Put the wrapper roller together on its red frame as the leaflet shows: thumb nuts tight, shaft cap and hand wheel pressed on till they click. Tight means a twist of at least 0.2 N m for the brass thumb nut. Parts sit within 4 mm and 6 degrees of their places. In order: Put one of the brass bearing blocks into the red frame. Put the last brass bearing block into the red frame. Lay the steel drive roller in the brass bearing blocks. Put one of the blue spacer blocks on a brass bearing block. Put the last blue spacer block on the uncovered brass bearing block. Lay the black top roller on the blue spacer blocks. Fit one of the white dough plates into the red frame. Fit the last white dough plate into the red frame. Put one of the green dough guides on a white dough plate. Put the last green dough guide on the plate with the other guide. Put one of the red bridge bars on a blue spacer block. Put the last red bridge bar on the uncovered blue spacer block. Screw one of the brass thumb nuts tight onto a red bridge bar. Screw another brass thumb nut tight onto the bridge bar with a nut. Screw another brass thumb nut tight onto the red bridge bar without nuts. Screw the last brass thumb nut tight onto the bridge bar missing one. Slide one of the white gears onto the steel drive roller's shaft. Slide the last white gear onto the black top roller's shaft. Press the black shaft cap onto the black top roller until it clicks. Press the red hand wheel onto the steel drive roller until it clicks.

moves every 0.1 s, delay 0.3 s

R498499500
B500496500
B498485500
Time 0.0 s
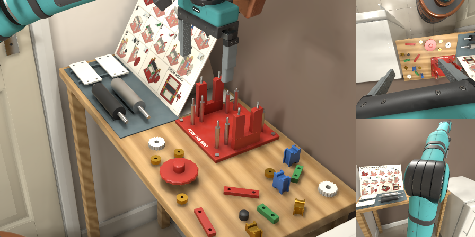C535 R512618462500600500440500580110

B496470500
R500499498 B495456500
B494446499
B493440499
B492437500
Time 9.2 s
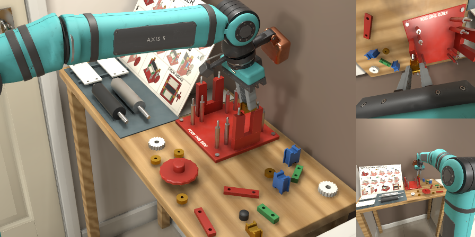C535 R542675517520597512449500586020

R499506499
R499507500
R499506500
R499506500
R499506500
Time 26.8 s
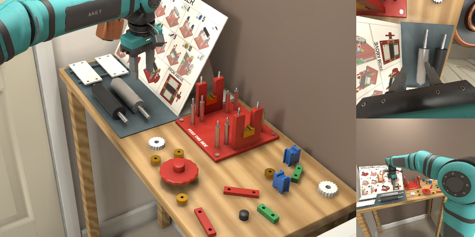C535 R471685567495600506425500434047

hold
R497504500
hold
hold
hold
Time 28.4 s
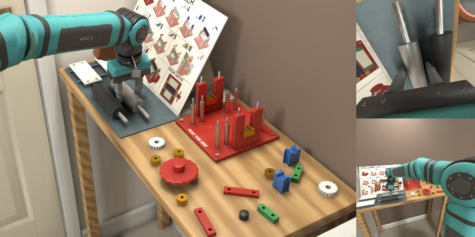C535 R464704569493599512414500450047

hold
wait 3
R502485498
R507471496
R521457488
R535451480
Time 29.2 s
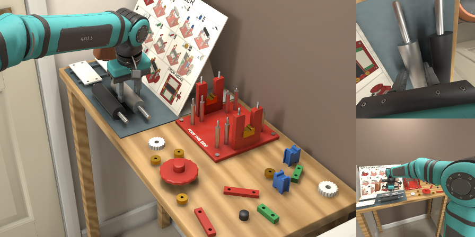C535 R464704569493599512414500450039

R547452473
R553454471
R555455470
R555455470500500500500
R555456469
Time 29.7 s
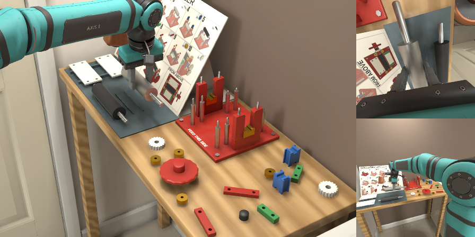C535 R477687562493599512414500450039

R555456469
R555456469
R555456470
R555456470
R556457470
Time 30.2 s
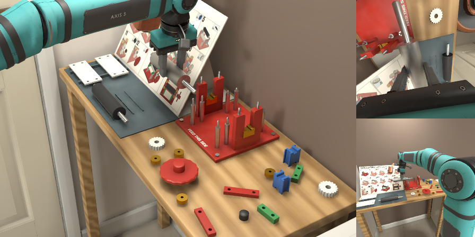C535 R498670551493599512414500450039

R556458469
R556464469
R550488472
R542516477
R528544485
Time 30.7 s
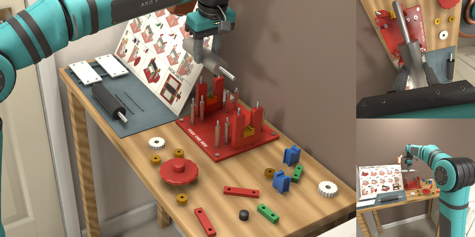C535 R521654539493599512414500450039

R514560492
R504568496
R500568498
R499557499
R499542500
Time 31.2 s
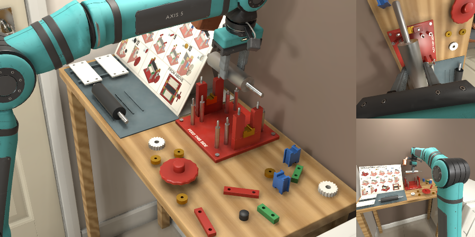C535 R532669534493599512414500450039

R498523500
hold
hold
hold
hold
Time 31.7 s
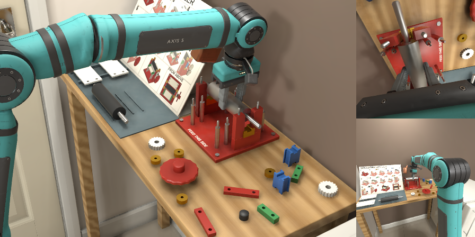C535 R532687533493599512414500450039

R499499500
R499501500
R499502500
R499503500
R499503500
R499504500
R499504500
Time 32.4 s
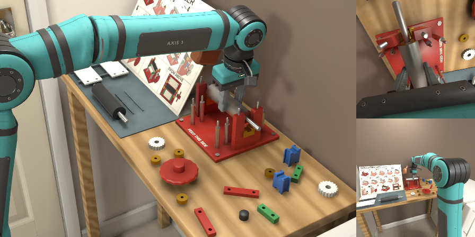C535 R532688534493599512414500450039

R499504500
R499504499
R499504499
R499504499
R499504500
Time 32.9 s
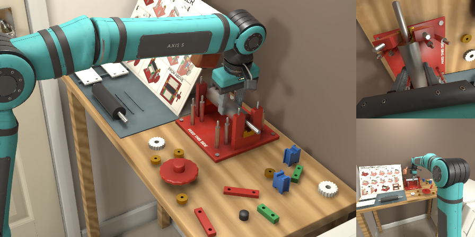C535 R532690534493599512414500450039

R499503500
hold
R499500500500500500510
R499499500500500500506
hold
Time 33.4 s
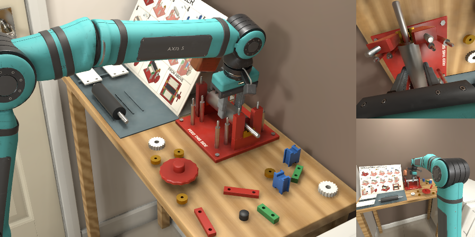C535 R532693534493599512414500450039

R499500500
hold
hold
hold
hold
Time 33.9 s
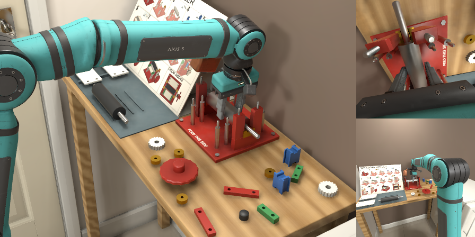C535 R532693534493599512414500450045

R499485499
R499470498
R500452492
R501444483
R504454465501500500500
R507470448501501500497
R511489435501501501500
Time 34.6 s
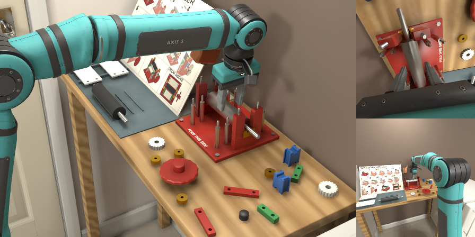C535 R532682532493599512414500450045

R514501431
R519508431
R524512433501501500500
R531515437
R537518440501501501497
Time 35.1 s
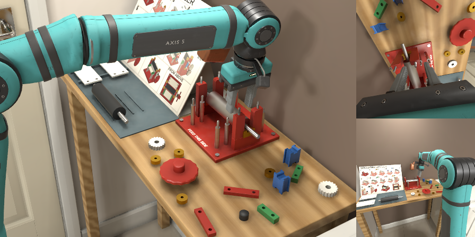C535 R537676509492599513413500450042

R542521444
R544523449
R536525460
R526525472
R513519484
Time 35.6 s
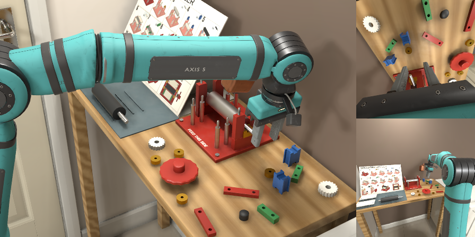C535 R552683486491598515413500451039

hold
hold
hold
hold
hold
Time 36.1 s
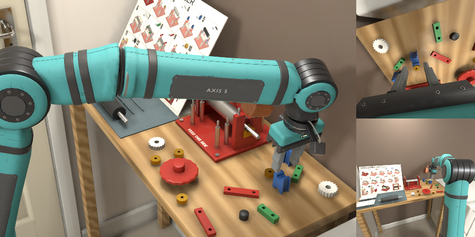C535 R559691478491599515413500451039

hold
R499498501
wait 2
R498511501
R498522501
R498529501
R499526501
R499516501
hold
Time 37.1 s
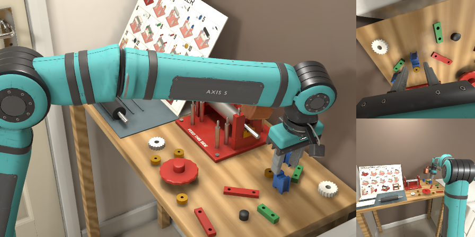C535 R559695479491599515413500451039

R499502500
hold
R498499500501500500470
hold
hold
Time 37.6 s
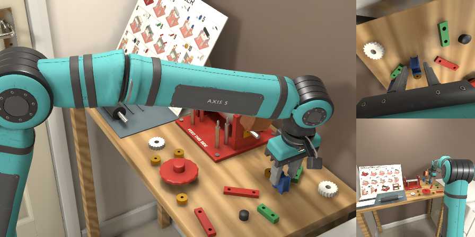C535 R559700479491599515413500451039

hold
hold
hold
R499499500
hold
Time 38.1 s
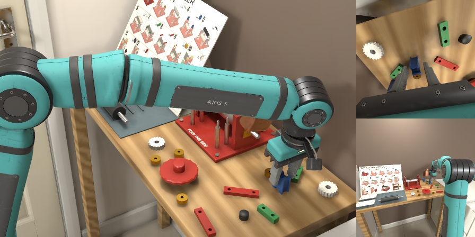C535 R558700479491598516413500451022

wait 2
R499485501499501500500
R498470503499504500500
R495452510500511499500
R491441517500519499500
R488435524500526500500
R487433527500529500500
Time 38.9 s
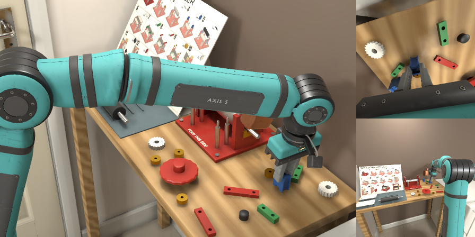C535 R559696479491598515412499453020

R487434528500531500500
R486434528500532500500
R485437530500534500500
R485442531501536500500
R485449532501537499500
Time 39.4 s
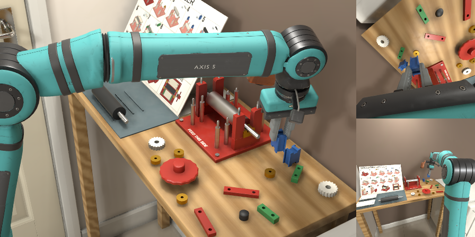C535 R554671488497599517401500487020

R484457532501537499500
R484467532500537499500
R484477532500537500500
R484487532500537500500
R484497532500537500500
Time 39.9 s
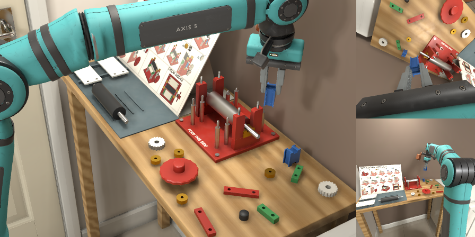C535 R549650500506599516407500536020

R484513530500535499500
R486530527500532499500
R489547520500523499500
R493557512501514500500
R496554505
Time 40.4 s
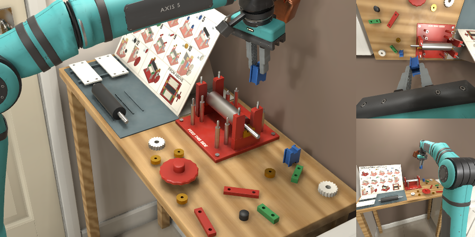C535 R543649513513599511435500576020

R497543501
R498526500500501500500
hold
hold
hold
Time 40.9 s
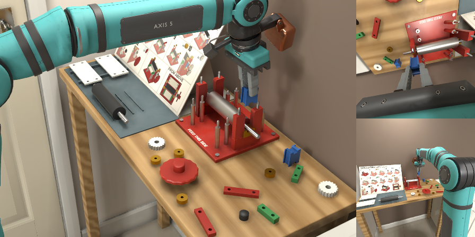C535 R541668517514599509449499586020

hold
R499499500
R500501500
R500503500
R500505500
R500506500
R499506500
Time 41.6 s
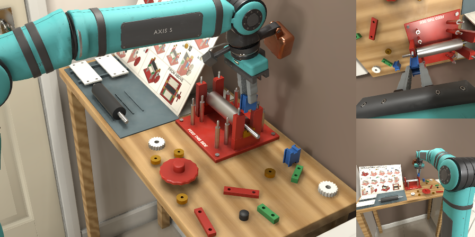C535 R541671517514599509449500586020

R499508500
R499499500500500500500
hold
hold
hold
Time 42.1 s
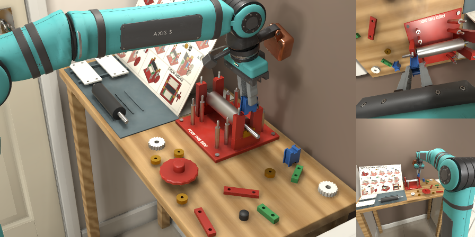C535 R541672517516598509449500586020

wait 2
R500500499
R501502499
R500502498
R499501498
R497499499
R496498500
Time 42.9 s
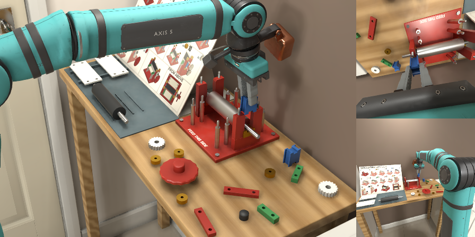C535 R542672517515598509449500586020

hold
R498499502
R499499502
R500499503
R501499502
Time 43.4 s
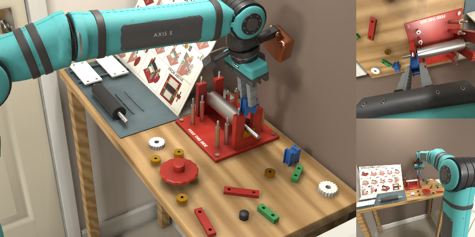C535 R541673517515598509449500586020

R501498501
R501498499
hold
R498499498
R497499500
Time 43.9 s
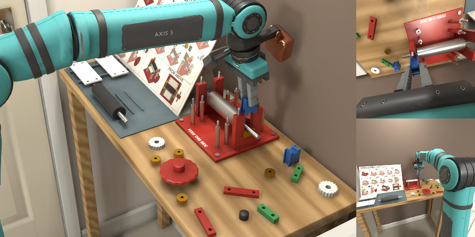C535 R542673517515599509449500586020

hold
hold
hold
hold
R499501500
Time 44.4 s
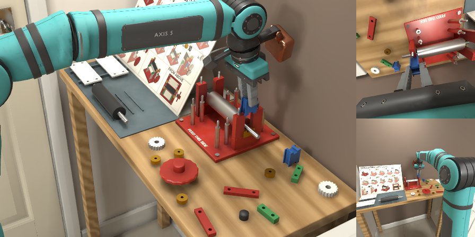C535 R542673517515598509449500586020

R499503500
R499505500
R499506499
R498506499
R498505499
R499505500
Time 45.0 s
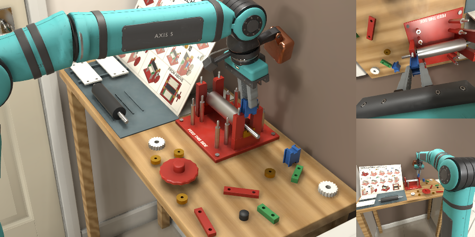C535 R542674517515598509449500586020

R499505500
R499506500
R499506500
R499506499
R499506499
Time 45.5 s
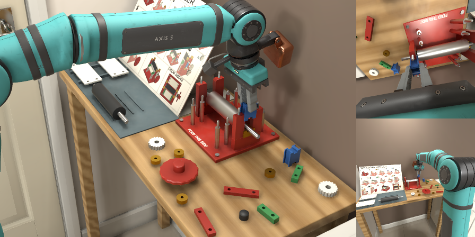C535 R542677517515598509449500586020

R499506499
R499506500
R499505500
R499506500
R499506500
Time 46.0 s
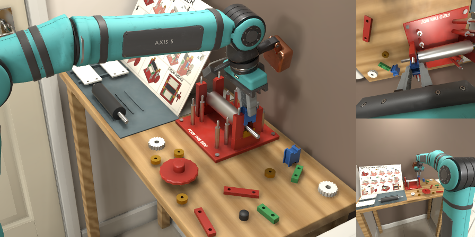C535 R542680517515598509449500586020

R499506500
R499506500
R499505500
hold
R499501500500500500510
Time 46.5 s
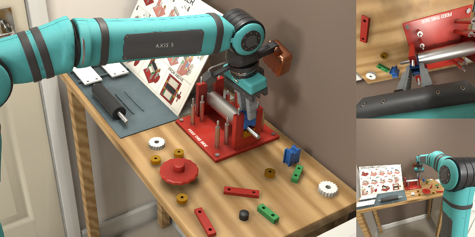C535 R542683517515598509449500586020

R499500500500500500506
hold
hold
hold
hold
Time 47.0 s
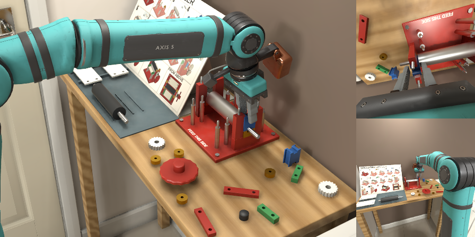C535 R542684517515599509449500586026

hold
R499485499
R499469499
R500451496501499498500
R502444490503499494505
R510461476508498486500
R519487464513497478505
R532516462516496474500
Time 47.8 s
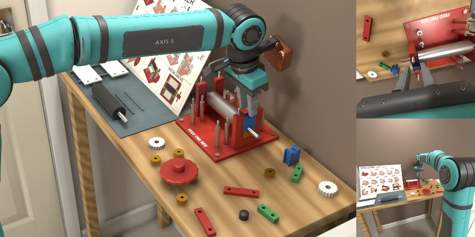C535 R542675517515598509449500586026

R543532469516496474503
R551542479515497476500
R553545486513497479500
R544543491510498484500
R530538494507499489500
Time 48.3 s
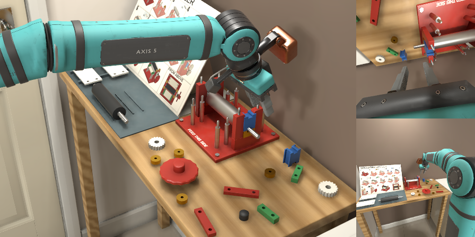C535 R552674505541587528445499583038

R516526496
hold
hold
R500500500500500499500
hold
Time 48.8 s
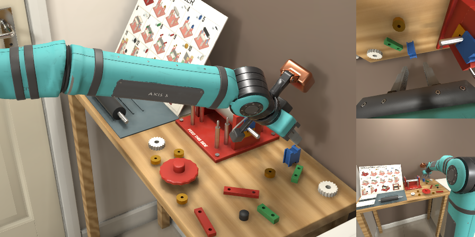C535 R567689502554575538443499582038

R499499500
hold
R499505500
R499517501500502500500
R499526501
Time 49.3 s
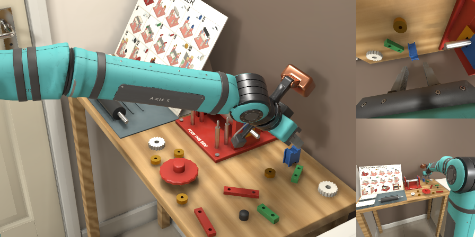C535 R567690502555574538443500582038

R499528501
R499521500
R499512500
hold
hold
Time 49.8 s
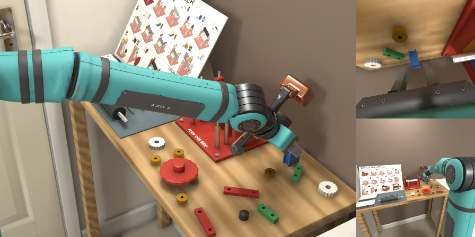C535 R567698502555574537444500583038

hold
R498499500500500500471
hold
hold
hold
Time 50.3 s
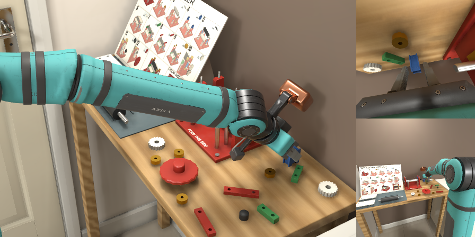C535 R567700502555574537444500583032

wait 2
R499484500
R499469501
R495449503
R489438506
R479434512500501499500
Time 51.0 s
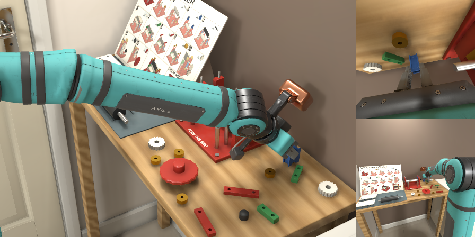C535 R567697502555575537444500583020

R470436518
R460444525
R453449529500501500500
R449455533500501500500
R448458536500501500500
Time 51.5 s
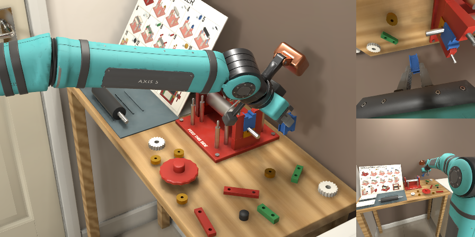C535 R560673507556574537445500584020

R449461539500501500500
R451463543
R453466547500502500500
R456469551
R459475556501502500500
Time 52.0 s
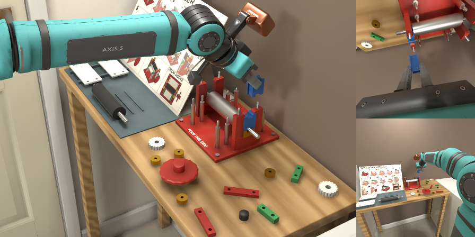C535 R540657521557574536446500584020

R463481560
R467498559501501500500
R471517554500501500500
R480539538
R487553522
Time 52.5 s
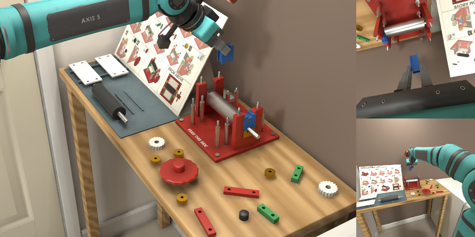C535 R524648543558574534449500586020

R494554509
R497545502
R498529500
hold
R499504499
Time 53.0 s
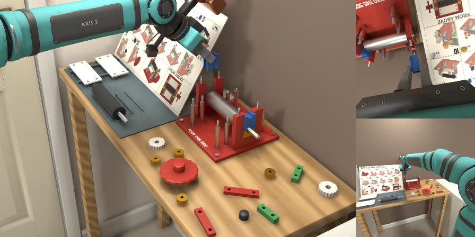C535 R519666553558574534449501586020

hold
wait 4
R500499498
hold
hold
hold
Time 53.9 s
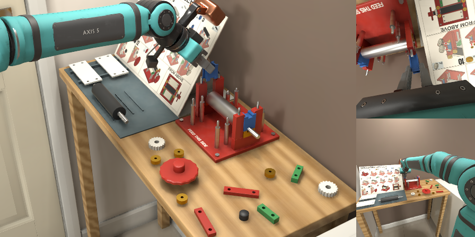C535 R519670553558574534449500586020

hold
R499500500
R499502500500501500500
R499505500
R499506499
R500506499
R500506499
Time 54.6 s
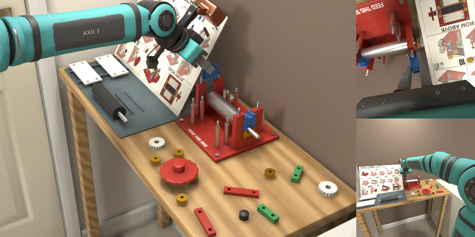C535 R519671553558574533450500586020

R500506499
R499507499
R499506499
R499507500
R499507500
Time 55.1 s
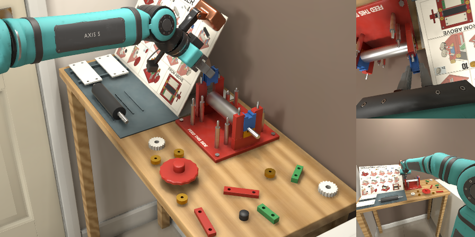C535 R519674553558574533450501587020

R499507500
R499506499
R499506499
R499506499
R499507500
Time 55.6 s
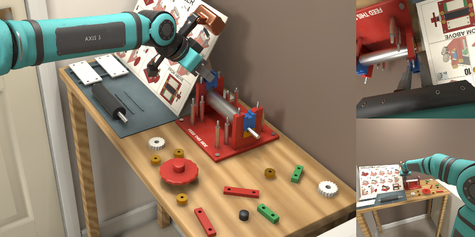C535 R519677553558574533450501587020

R499507500
R499507500
R499507499
R499507499
R499507499
